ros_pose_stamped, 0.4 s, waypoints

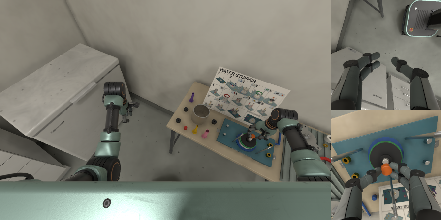R 420 -525 904, 1 0 -100, 64 77 0, 16, tips 0 -17 145, 12 16 147, -12 17 146. L 498 210 992, 0 0 -100, -100 1 0, 24, tips 0 21 145, 12 -20 146, -12 -20 147. Base. Head 0 57. Camera 123 -2 1654, 54 0 -84, 0 -100 0
right_pose: {position: {x: 0.4200, y: -0.5249, z: 0.9040}, orientation: {x: 0.340, y: 0.940, z: 0.001, w: 0.002}}
right_gripper: {position: 0.0165}
right_thumb: {thumb_x: 0.0000, thumb_y: -0.0173, thumb_z: 0.1449}
right_index: {index_x: 0.0115, index_y: 0.0160, index_z: 0.1470}
right_middle: {middle_x: -0.0115, middle_y: 0.0166, middle_z: 0.1464}
left_pose: {position: {x: 0.4978, y: 0.2100, z: 0.9919}, orientation: {x: 0.705, y: -0.709, z: 0.001, w: 0.000}}
left_gripper: {position: 0.0241}
left_thumb: {thumb_x: 0.0000, thumb_y: 0.0210, thumb_z: 0.1455}
left_index: {index_x: 0.0115, index_y: -0.0203, index_z: 0.1463}
left_middle: {middle_x: -0.0115, middle_y: -0.0200, middle_z: 0.1469}
base: {forward: 0.0000, left: 0.0000, turn_left: 0.000}
head: {pan: 0.001, tilt: 1.001}

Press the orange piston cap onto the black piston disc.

right_pose: {position: {x: 0.4123, y: -0.5190, z: 0.9013}, orientation: {x: 0.340, y: 0.940, z: 0.000, w: -0.002}}
right_gripper: {position: 0.0015}
right_thumb: {thumb_x: 0.0000, thumb_y: -0.0057, thumb_z: 0.1401}
right_index: {index_x: 0.0115, index_y: 0.0057, index_z: 0.1436}
right_middle: {middle_x: -0.0115, middle_y: 0.0083, middle_z: 0.1434}
left_pose: {position: {x: 0.4980, y: 0.2100, z: 0.9917}, orientation: {x: 0.705, y: -0.709, z: 0.001, w: 0.001}}
left_gripper: {position: 0.0243}
left_thumb: {thumb_x: 0.0000, thumb_y: 0.0205, thumb_z: 0.1455}
left_index: {index_x: 0.0115, index_y: -0.0202, index_z: 0.1463}
left_middle: {middle_x: -0.0115, middle_y: -0.0199, middle_z: 0.1470}
base: {forward: 0.0000, left: -0.0001, turn_left: 0.000}
